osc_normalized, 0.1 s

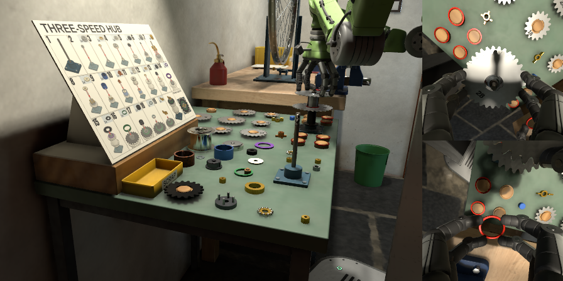R 311 -146 911, 0 0 -100, 78 63 0, 24, tips 19 -21 131, 18 20 131, -18 16 130, -18 -17 131. L 254 0 937, 0 0 -100, 92 -38 0, 90, tips 19 54 148, 18 -52 147, -18 -52 147, -18 56 147. Base. Camera -244 1046 1111, 64 -71 -30, -74 -67 1

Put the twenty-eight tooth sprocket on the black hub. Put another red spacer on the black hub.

[0.000, 0.000, 0.000, 0.000, 0.000, 0.000, 0.85, 0.000, 0.000, 0.000, 0.000, 0.000, 0.000, 0.000, 0.000, 0.000, 0.000, 0.000, 0.000, -0.001, 0.000, -0.013, 0.000, 0.000, 0.000, -0.19, 0.000, 0.000, 0.000, 0.000, 0.000, 0.000, 0.000, 0.000, 0.000, 0.000, 0.000, 0.000, 0.000, 0.000, 0.000]
